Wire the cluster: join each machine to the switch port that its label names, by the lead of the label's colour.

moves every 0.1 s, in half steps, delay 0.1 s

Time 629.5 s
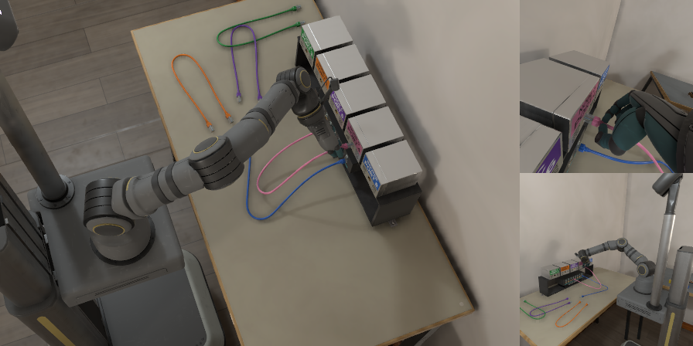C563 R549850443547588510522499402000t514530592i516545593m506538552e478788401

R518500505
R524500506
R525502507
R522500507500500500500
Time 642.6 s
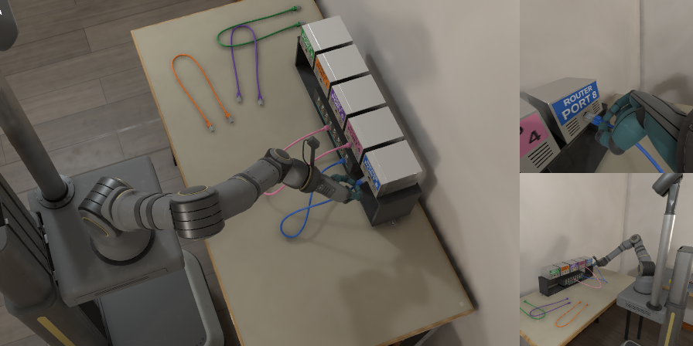C563 R558851420570557543555495417000t515532591i516547592m506537553e471781371

R504500502
hold
R503500500
hold
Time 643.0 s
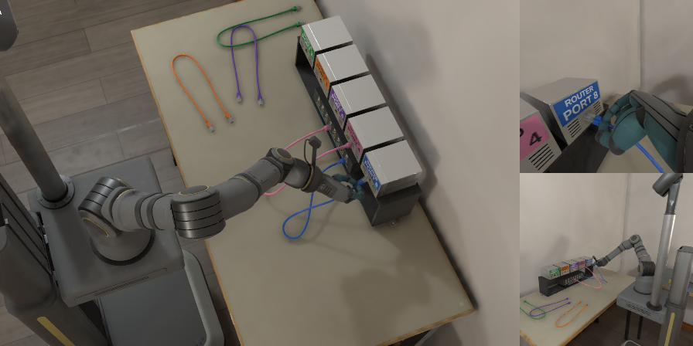C563 R558851420570557543555495417000t515532591i516547592m506537553e471781371

hold
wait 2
R502504499
R502506499
R503510497
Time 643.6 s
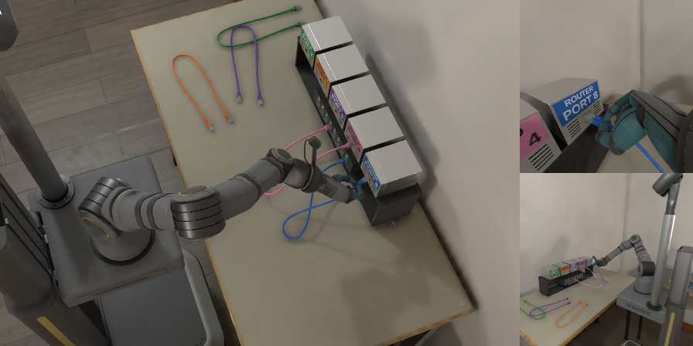C563 R558852420570557543555495417000t515532591i516547592m506537553e471782371

R503510497
R503508497
R503504497
R503500495
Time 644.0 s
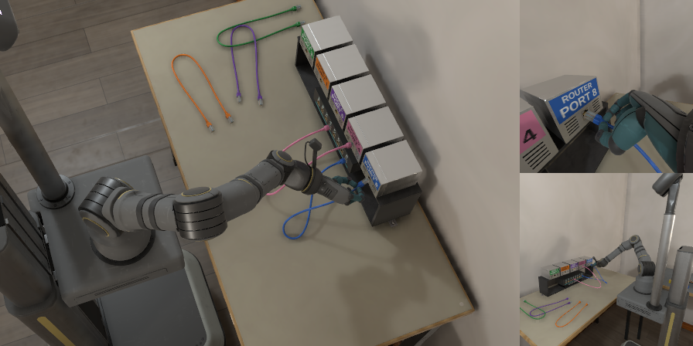C563 R558853420570557543555495417000t515532591i516547592m506537553e472782371

R503500492
R505500493
R505500493
hold
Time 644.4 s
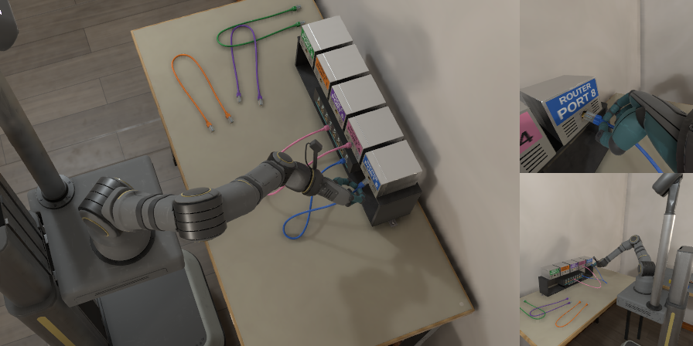C563 R559853419570557543555495417000t514533590i516546592m506537553e472783371

hold
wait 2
R496500498
R489500496
R481500493
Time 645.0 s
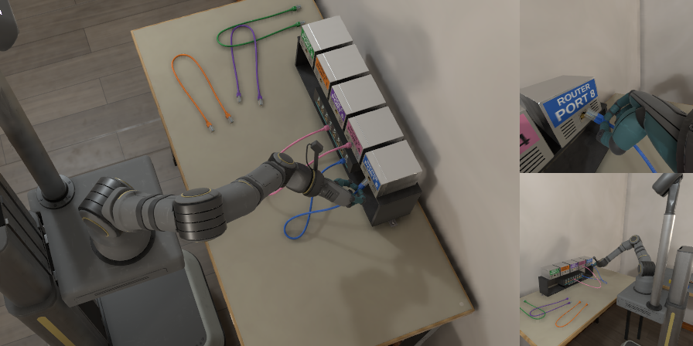C563 R559854418570557543555495417000t514533590i516546592m506537553e471782371

R476500491
R483500493
R492500497
hold
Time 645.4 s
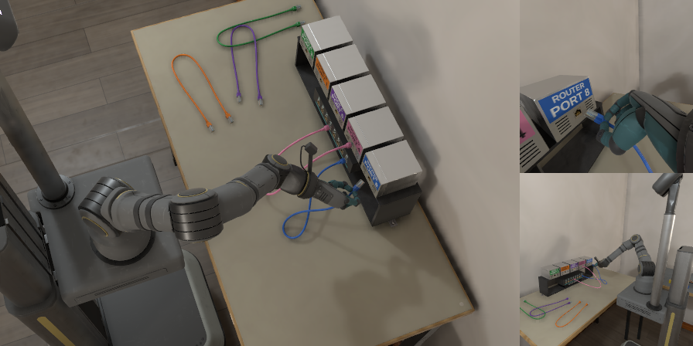C563 R555854417570557543555495417000t514533590i516546592m506537553e470781370

hold
R503510500
R507522502e514522495
R511540504e526536496
R515550505
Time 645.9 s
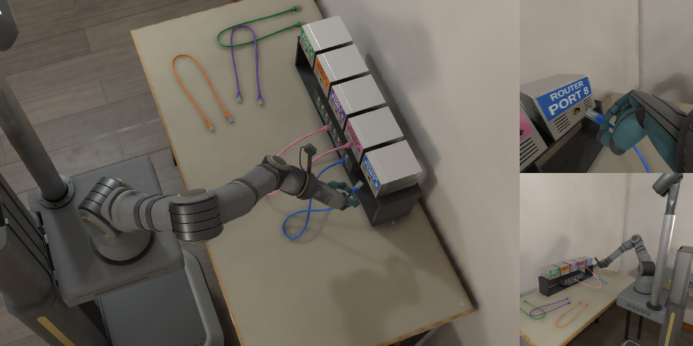C563 R556856417570557543555495417000t514533590i516546592m506537553e472784369

R525548510
R533536513
R532518512
R524502509
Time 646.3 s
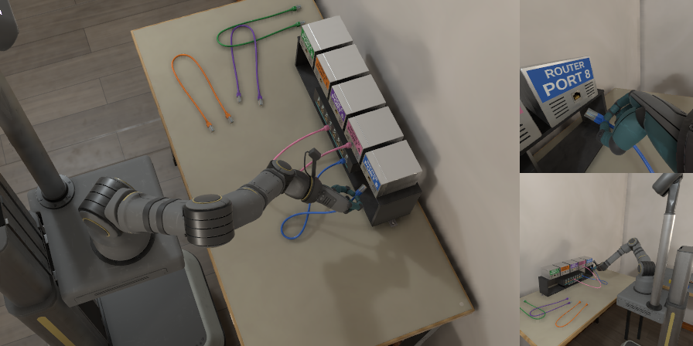C563 R560863419570557543555495417000t514533590i516546592m506537553e477790371

R511488504
R503480500
R496476498
R493476495
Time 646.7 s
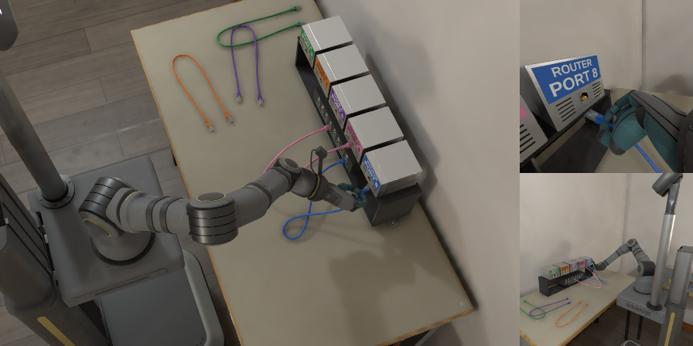C563 R562862420569558543555495417000t514533590i516546592m506537553e476789372

R492478497t506526477i507473474
R490482495
R479488492
R466490485
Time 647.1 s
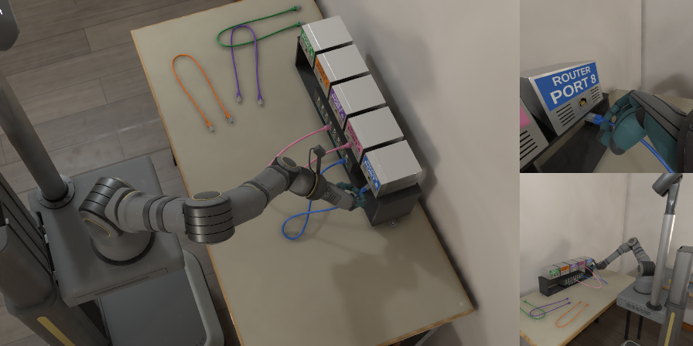C563 R561860419569558543555495417000t514534590i515547593m506537553e475787371

R463480485i508472472
R471466488e474470486
R485464495t505523481i507474477
R493470498
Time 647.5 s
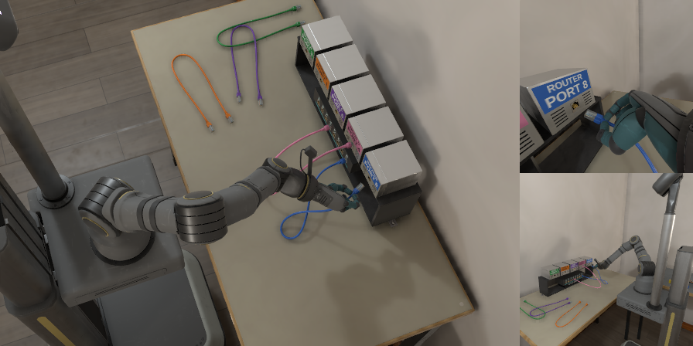C563 R555856417570557543555495417000t514534590i515547592m506537553e471782369

R497480500t505524480
Ri507473476
hold
Rt505525479i507473475
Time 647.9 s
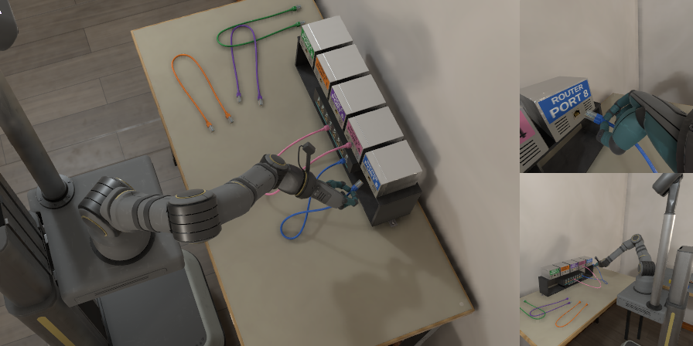C563 R555853417570557543555495417000t514533590i515546592m506537553e469780369

Rt506526478i508473474
R502502499t506526477i508472473
R503508500
R503518500
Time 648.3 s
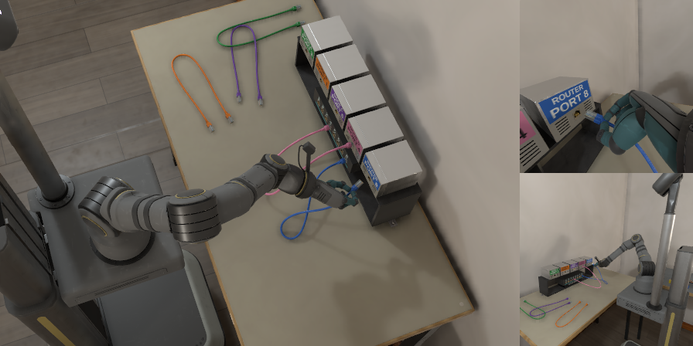C563 R555853417570557543555495417000t514533590i515547592m506537553e469780369

R504532502
R507544502
R511554504
R515556505
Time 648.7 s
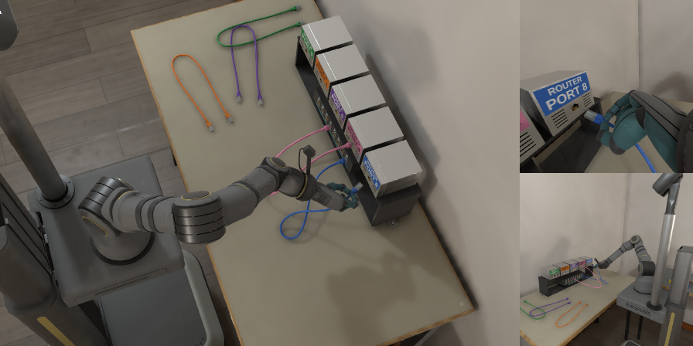C563 R556858417570557543555495417000t514533590i515547592m506537553e473785370

R519542507
R522522507
R522506507
R522498507
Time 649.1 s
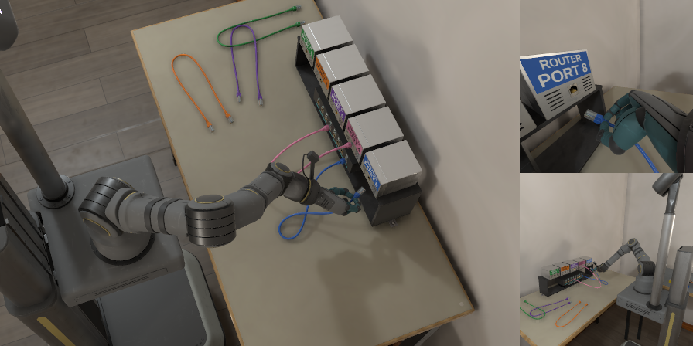C563 R559865418570557543555495417000t514533590i515547592m506537553e477790371

R521496506
R518496505e504510502
R512496505
R510496505
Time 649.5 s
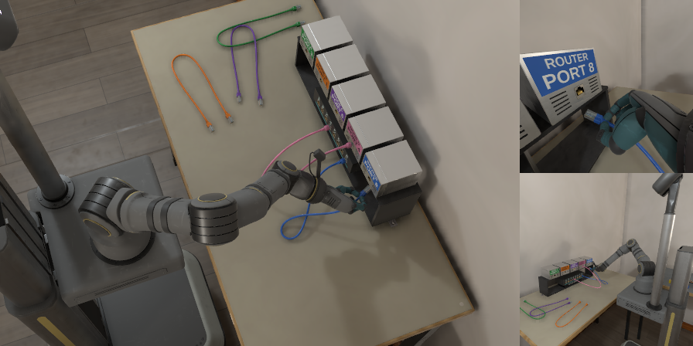C563 R562865419570557543555495417000t514533590i515547592m506537553e478792372

R507498502
hold
hold
hold
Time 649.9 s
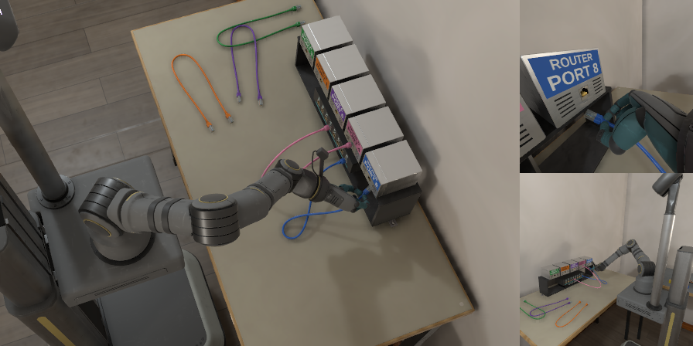C563 R563865420570557543555495417000t514533590i515547592m506537553e478792372

R499494498
R496490498
R496484498
R496482498
R496480498
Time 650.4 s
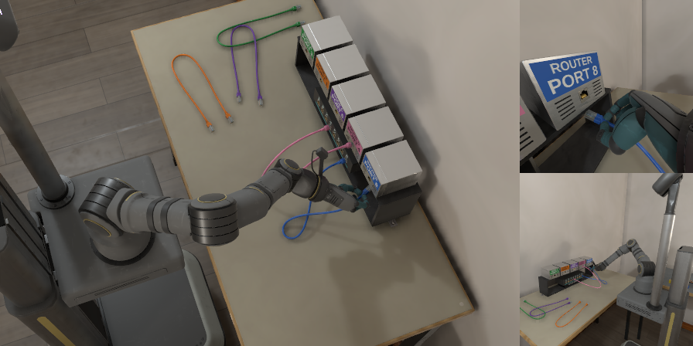C563 R563863420570557543555495417000t514533590i515547592m506537553e477790372

R496480498
R496482498
R496482498
hold
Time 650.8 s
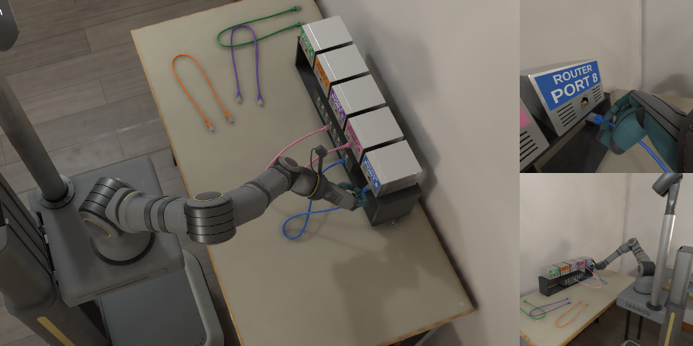C563 R562860419569558543555495417000t514534590i515547593m506537553e476788372

hold
hold
hold
hold
hold
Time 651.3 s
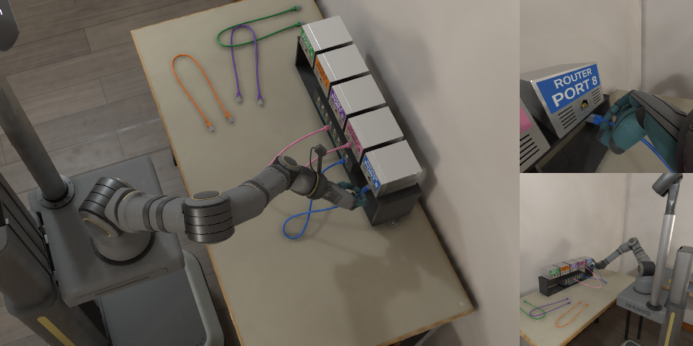C563 R562860419569558543555495417000t515534590i515547593m506537553e475788372

hold
hold
hold
hold
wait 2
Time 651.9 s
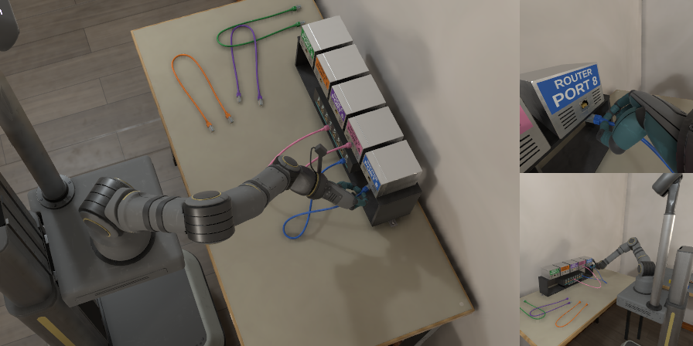C563 R562859419569558543555495417000t515534590i515547593m506537553e475788372

hold
hold
hold
R499500498
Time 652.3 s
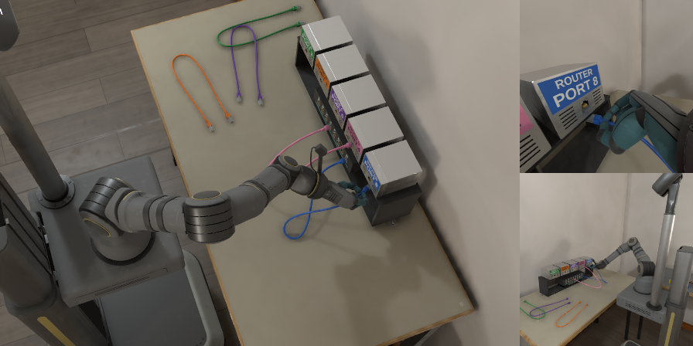C563 R562859419569558543555495417000t515534590i515547593m506537553e475788372

R495502497
R486506493
R478508490
R468504488
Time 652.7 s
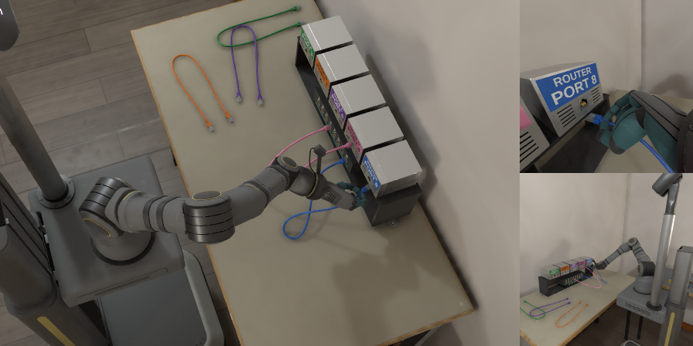C563 R560860419570558543555495417000t515534590i515547593m506537553e475787371

R464496486
R468478488
R479460492e471466488
R488454495e472466493
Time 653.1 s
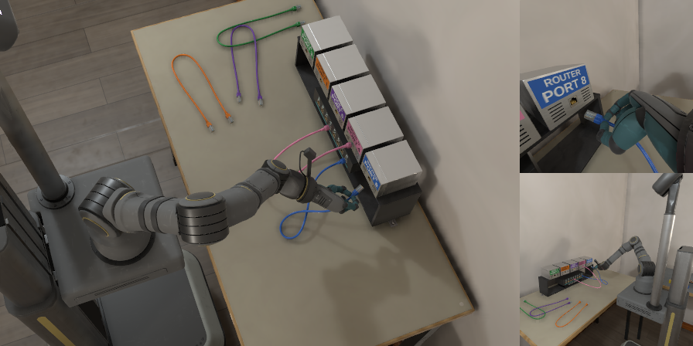C563 R555857417570557543555495417000t514534590i515547593m506537553e472783370

R492460497e476472494
R496474498
hold
hold
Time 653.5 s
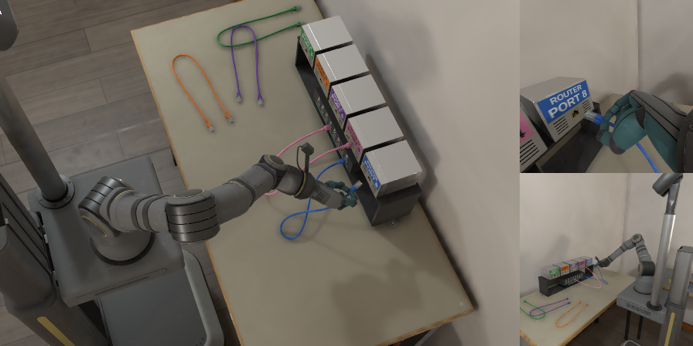C563 R554852416570557543555495417000t514534590i515547593m506537553e468779369

R500500500
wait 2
R501498502497504505500
R502498506492508512500
R504496510489512521500
R503496513486516526500
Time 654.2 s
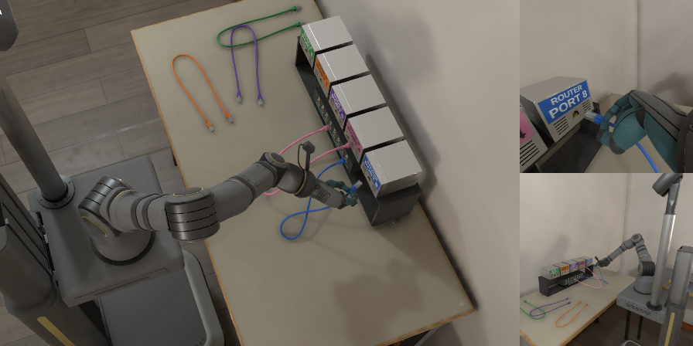C563 R554852417568561540553495415000t514534590i515547593m506537553e469779371

R502496511486516526500
R502496511489514523500
R501498507
hold
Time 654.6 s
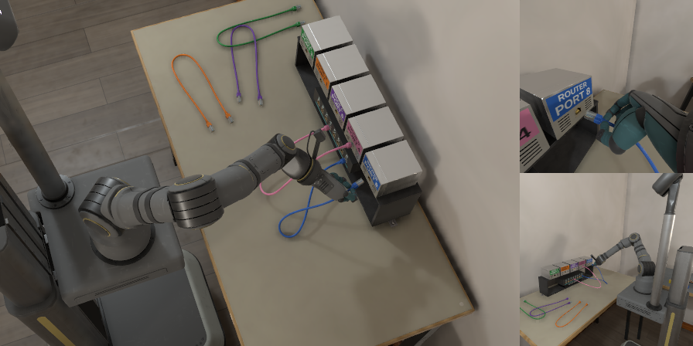C563 R554852418562573529546496411000t514534590i515547593m506537553e470778376

R500500500498500501500
hold
hold
hold
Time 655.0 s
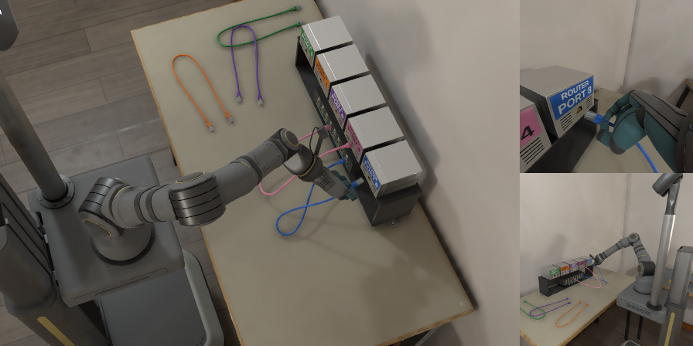C563 R554852419561575528546496411000t514534590i515547593m506537553e470778377

hold
hold
hold
hold
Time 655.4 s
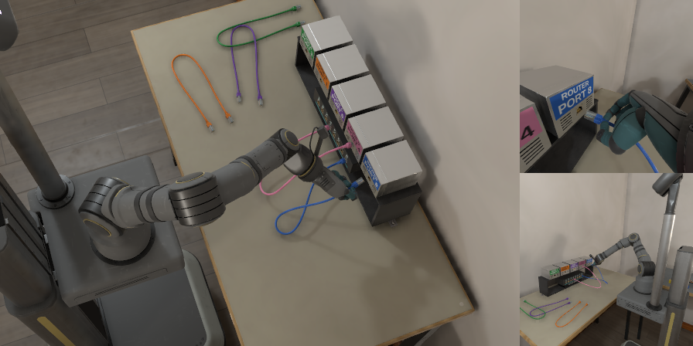C563 R554852419561575528546496411000t514534590i515547593m506537553e470778377

hold
R507498502502500499500
R514498504
R517500504503498500500
R515500505
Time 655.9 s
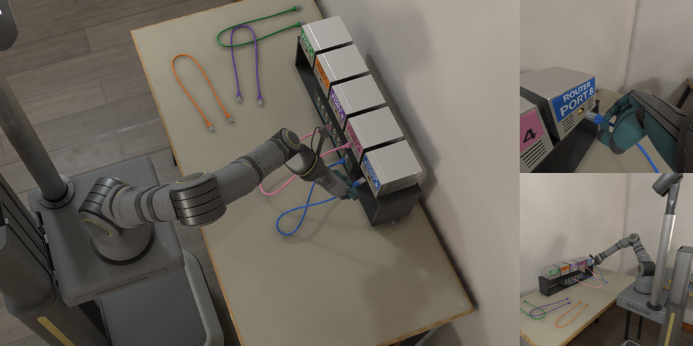C563 R556852419561574528546496411000t514534590i515547593m506537553e471779377

R514500504
R511498504
R507500502
hold
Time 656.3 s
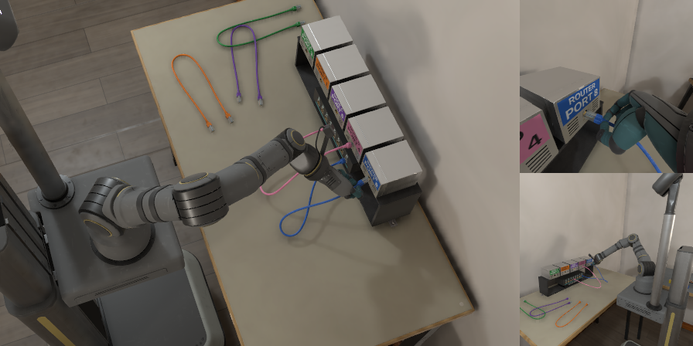C563 R558852420560574529546497411000t514534590i515547593m506537553e472780377

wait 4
R500500500
R502502499
R502506499
R503508497
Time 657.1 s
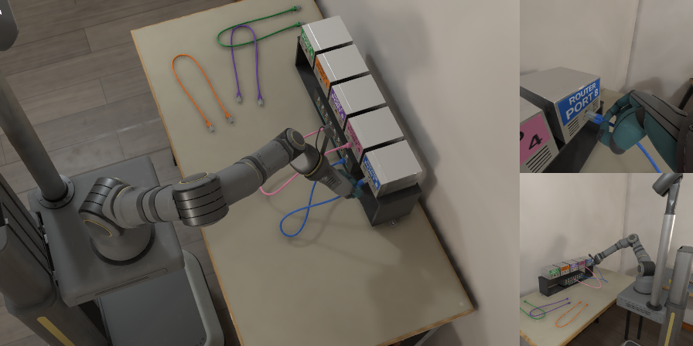C563 R558852420561574529546497412000t514534590i515547593m506537553e472780377

R502508499
R503504497
R503502495
R505500493
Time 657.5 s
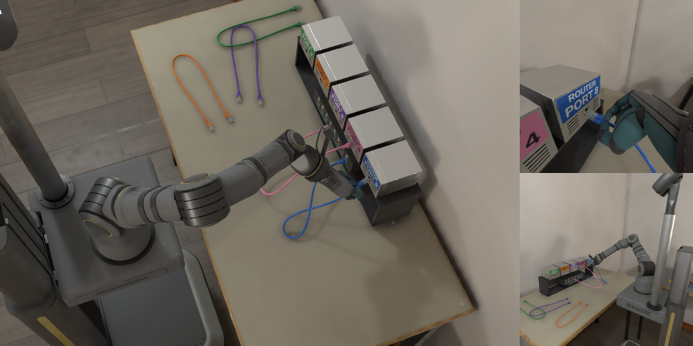C563 R558853420560574529547497412000t514534590i515547592m506537553e472781377

R505500493
R503500495
hold
hold
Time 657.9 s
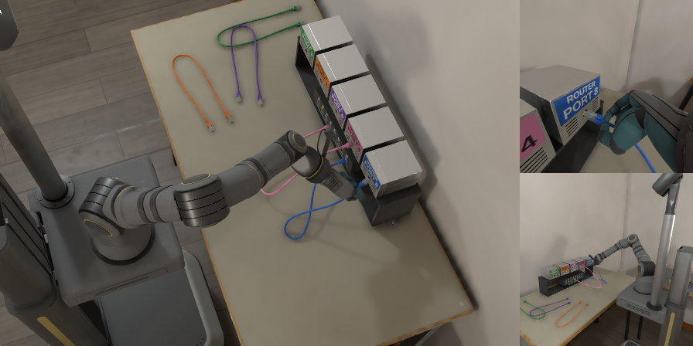C563 R558853419560574529547497412000t513534590i515547592m506537553e472781377

hold
hold
hold
hold
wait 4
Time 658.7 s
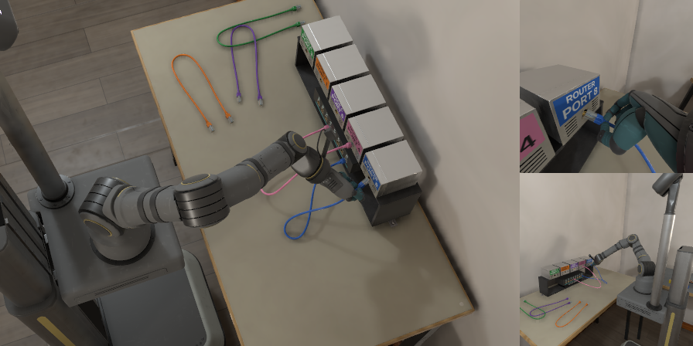C563 R558853419560574529547497412000t513534590i515546592m506537553e472781377

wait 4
R500498497505502509500
R500496497510504518500
R500494500509508522500
R501492502502512520500
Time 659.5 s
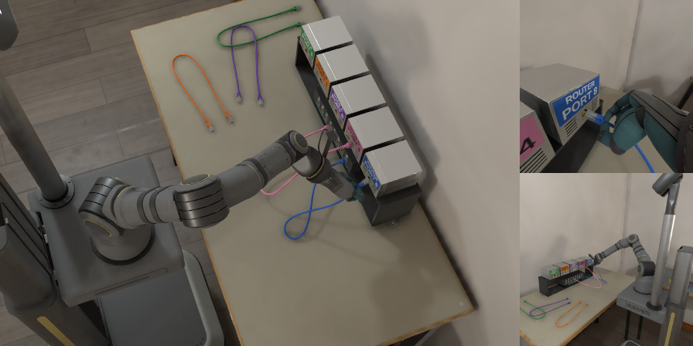C563 R558853419556577531546502411000t513534590i515546592m506537553e472780376

R500492503492514518500
R500494503489516518500
R501494502490516516500
R501494502490516516500
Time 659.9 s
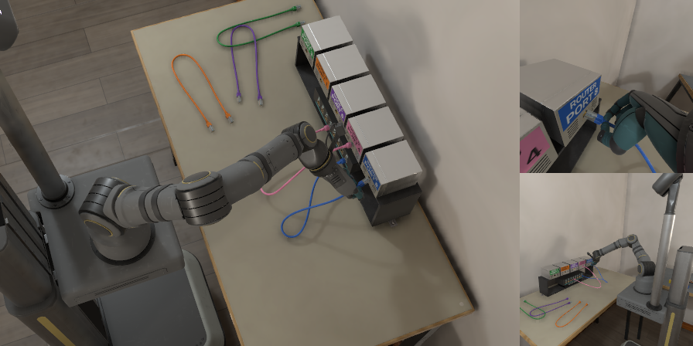C563 R558852420550583524538504408000t513534590i515546592m506537553e474782380

R501492502492516515500
R500494503493516517500
R503494503493516517500
R503494503493514517500
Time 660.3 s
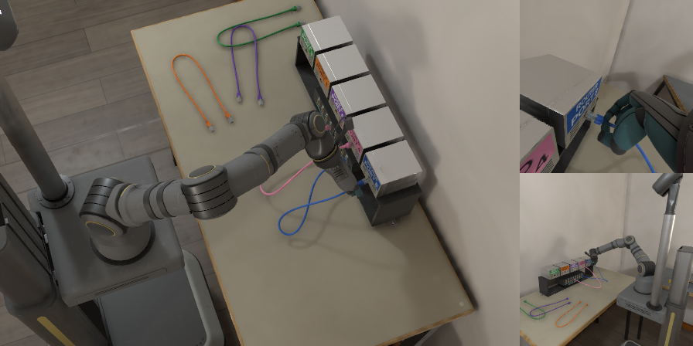C563 R557852420543589515529502404000t512534590i515546592m506537553e476785384

R504494505493514514500
R504494505495512512500
R505494506498510504500
R505494506502508499500
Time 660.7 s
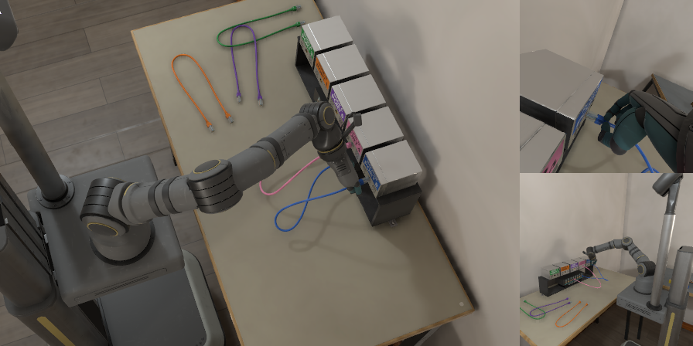C563 R557851420537593509521501402000t512534590i515546592m506537553e478787388

R505494503502506496500
hold
hold
hold
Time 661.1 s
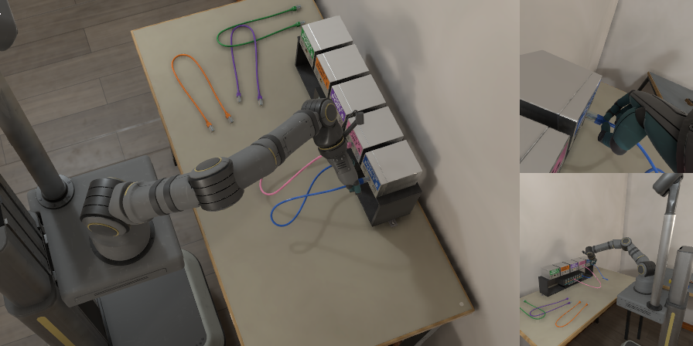C563 R557850421538592508518501402000t512534590i515547592m506537553e479787389

hold
hold
hold
hold
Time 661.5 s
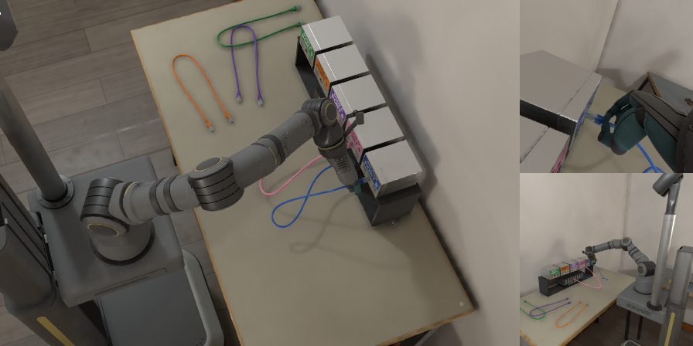C563 R557850421538592508518501402000t512534590i515547592m506537553e479787389

hold
R502498499
R497498497
R493500492503496495500
R488502489506490492500
R487504488509482486500e477474453
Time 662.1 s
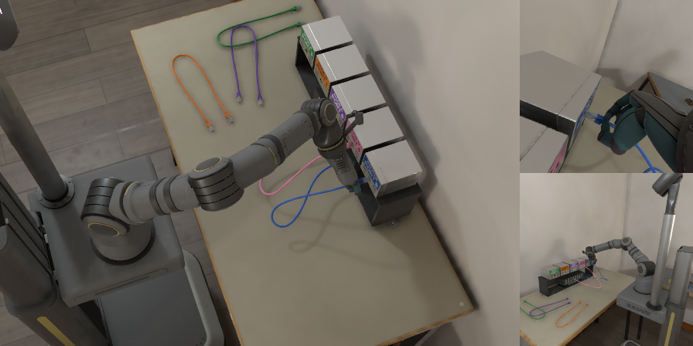C563 R556850420540591509519502402000t512534590i515546592m506537553e477785387

R489504491514476482500
R492504491515472481500
R493504492515470481500
R493504492514474482500
